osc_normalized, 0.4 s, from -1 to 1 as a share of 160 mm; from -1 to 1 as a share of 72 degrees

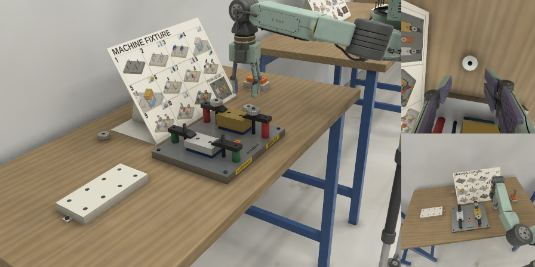R 554 356 84, 0 1 -100, -98 -20 0, 55. Base. Camera -125 1436 581, 56 -69 -45, -80 -60 -6

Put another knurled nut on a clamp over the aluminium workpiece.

[-0.007, -0.095, -0.103, -0.003, -0.001, 0.092, 0.08, 0.000, 0.000, 0.000]
